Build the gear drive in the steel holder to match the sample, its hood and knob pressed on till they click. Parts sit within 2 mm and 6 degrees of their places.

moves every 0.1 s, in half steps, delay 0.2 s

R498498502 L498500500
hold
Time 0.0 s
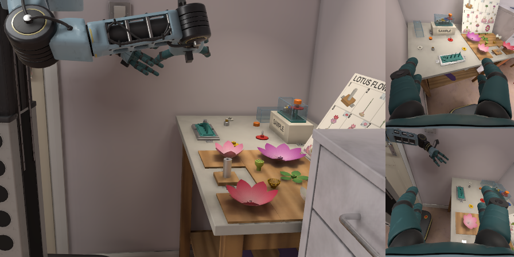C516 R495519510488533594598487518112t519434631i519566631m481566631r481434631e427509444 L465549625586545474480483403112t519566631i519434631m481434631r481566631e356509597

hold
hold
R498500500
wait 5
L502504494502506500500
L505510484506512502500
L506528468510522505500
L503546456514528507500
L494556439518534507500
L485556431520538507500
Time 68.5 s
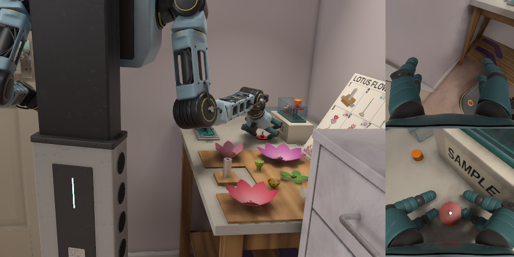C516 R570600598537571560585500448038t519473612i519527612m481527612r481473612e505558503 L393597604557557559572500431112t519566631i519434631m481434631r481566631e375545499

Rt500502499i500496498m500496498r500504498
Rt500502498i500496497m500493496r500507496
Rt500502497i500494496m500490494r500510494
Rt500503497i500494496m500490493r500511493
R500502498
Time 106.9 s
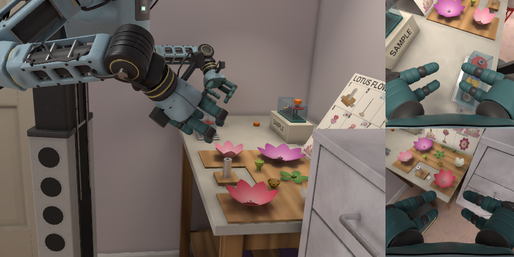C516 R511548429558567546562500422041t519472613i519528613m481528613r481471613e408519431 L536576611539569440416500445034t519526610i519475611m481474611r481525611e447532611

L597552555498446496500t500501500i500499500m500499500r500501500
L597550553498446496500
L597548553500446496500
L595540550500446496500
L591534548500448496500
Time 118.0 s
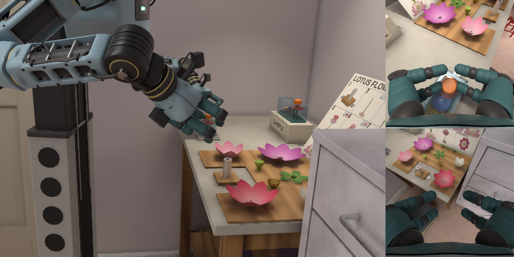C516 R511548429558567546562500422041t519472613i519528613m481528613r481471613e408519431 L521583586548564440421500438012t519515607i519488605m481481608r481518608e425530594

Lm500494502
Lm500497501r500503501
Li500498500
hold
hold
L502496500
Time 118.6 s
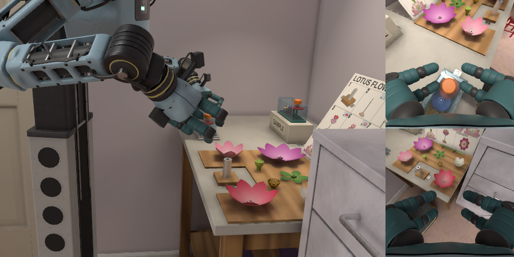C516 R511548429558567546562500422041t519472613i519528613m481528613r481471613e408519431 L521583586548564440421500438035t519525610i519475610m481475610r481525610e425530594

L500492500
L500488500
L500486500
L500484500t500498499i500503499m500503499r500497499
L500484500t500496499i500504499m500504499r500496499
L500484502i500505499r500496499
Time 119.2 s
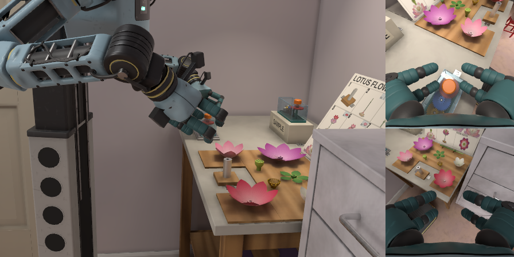C516 R511548429558567546562500422041t519472613i519528613m481528613r481471613e408519431 L521581585548564440421500438034t519525610i519475609m481475610r481525610e424530594

L500486502t500495500i500505500m500505500r500495500
L500486502t500495500i500505500m500505500r500495500
L500486502t500495500i500505500m500505500r500495500
L500488502t500495500i500505500m500505500r500495500
L502492504t500495500i500505500m500505500r500495500
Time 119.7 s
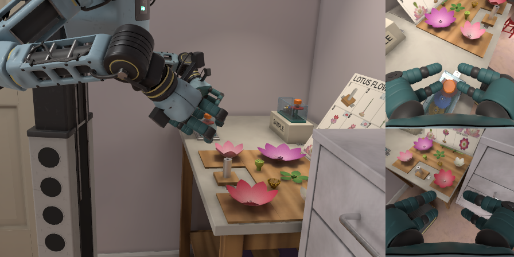C516 R511548429558567546562500422041t519472613i519528613m481528613r481471613e408519431 L521578586548564440421500438020t519518609i519482609m481481609r481518609e424529595

Lt500495500i500505500m500505500r500495500
L502502502t500495500i500505500m500505500r500495500
L500506502t500495500i500505500m500505500r500495500
L500508500t500495500i500505500m500505500r500495500
L500508500t500495500i500505500m500505500r500495500
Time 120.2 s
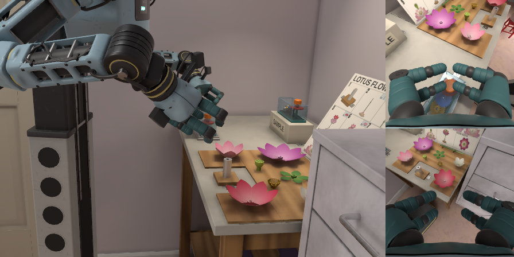C516 R511548429558567546562500422041t519472613i519528613m481528613r481471613e408519431 L521577586548564440421500438005t519510609i519489609m481488609r481511609e424529595

L500508500t500495500i500505500m500505500r500495500
L500510500t500498500i500502500m500503500r500497500
L500510498t500498498i500503498m500503498r500497498
L502510498t500498498i500503498m500503498
L502510498
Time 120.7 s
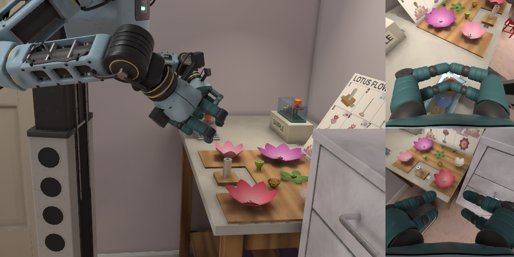C516 R511548429558567546562500422041t519472613i519528613m481528613r481471613e408519431 L521579586548564440421500438000t519506610i519493609m481493609r481507609e424530595

L502512498t500498499r500498499
L500514498
L500516498
L502518498
L502520498m500502500
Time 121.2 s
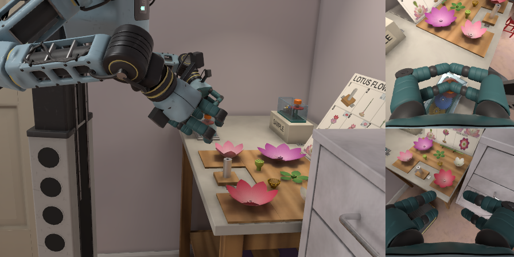C516 R511548429558567546562500422041t519472613i519528613m481528613r481471613e408519431 L521579586548564440421501438000t519506609i519493609m481494608r481506608e424530595

L500502502
Lt500499499
Lm500502501r500499501
Li500502498r500499500
hold
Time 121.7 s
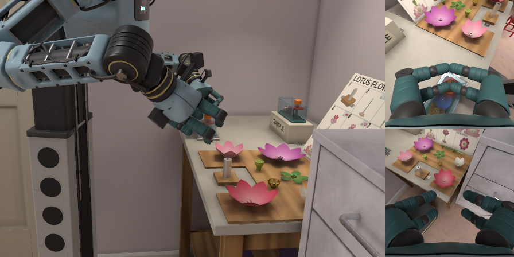C516 R511548429558567546562500422041t519472613i519528613m481528613r481471613e408519431 L521579586547565440421501438000t519506609i519493609m481493608r481506608e424530595

hold
Lm500501500
L500500502t500500499i500501499r500499500
L498490502t500507507i500494507m500494508r500506508
L498476502t500523516i500479516m500480516r500520516
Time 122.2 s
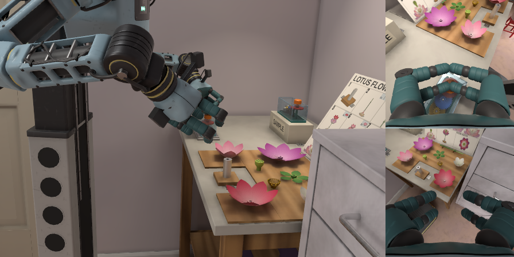C516 R511548429558567546562500422041t519472613i519528613m481528613r481471613e408519431 L521579586548564440421500438000t519506609i519493609m481494608r481506608e424530595

L496464506t500533518i500466519m500466519r500534519
L491454511t500528512i500472513m500471513r500529513
L483444521t500519506i500479507m500478508r500522508
L478432529t500508502m500489503r500511503
L474426532
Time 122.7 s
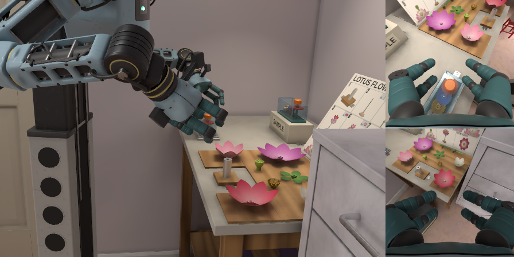C516 R511548429558567546562500422041t519472613i519528613m481528613r481471613e408519431 L520572588548564440422500438062t519540628i519462628m481462628r481538628e422528596

L476426530
L480438525
L485452519
hold
hold
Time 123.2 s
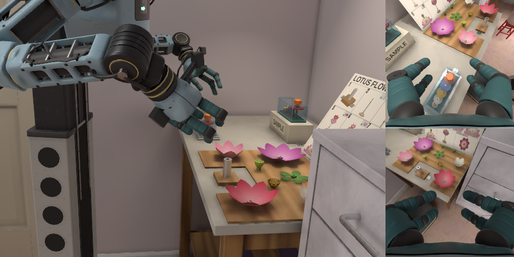C516 R511548429558567546562500422041t519472613i519528613m481528613r481471613e408519431 L515559593548564440422500438070t519543629i519457629m481457629r481543629e418523598

L500496502
hold
hold
hold
hold
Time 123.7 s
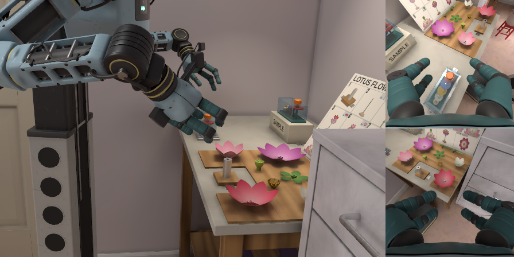C516 R511548429558567546562500422041t519472613i519528613m481528613r481471613e408519431 L515557594548564440421500438070t519543629i519457629m481457629r481543629e418523599

hold
hold
hold
hold
hold
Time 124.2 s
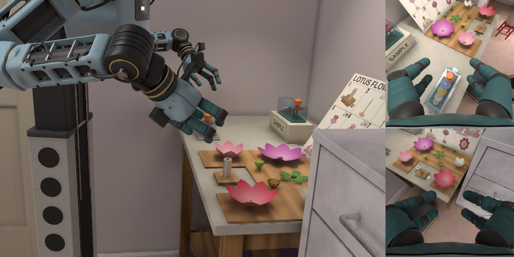C516 R511548429558567546562500422041t519472613i519528613m481528613r481471613e408519431 L515557594548564440421500438070t519543629i519457629m481457629r481543629e418523599

done
